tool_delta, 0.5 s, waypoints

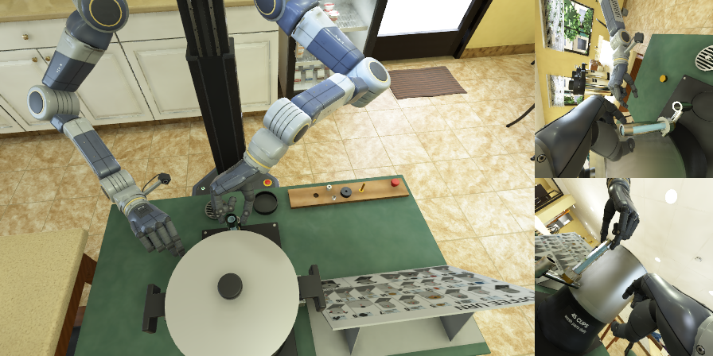R -219 622 242, 48 61 -63, 53 -77 -34, 30, tips 15 15 124, 15 78 125, 7 44 74, -10 40 66, -21 39 59. L -84 535 283, -1 82 -57, 100 -1 -2, 18, tips 15 -24 124, 15 -70 125, 7 -44 74, -10 -40 66, -21 -39 59. Base. Camera 807, -1 81 59, 100 2 0

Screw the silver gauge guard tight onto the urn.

R500500500500500500499t500501500i500500500m500500500r500500500l500500499 L498496501445500421501t500500500i500500500m500500500r500500500l500500499 B500500500
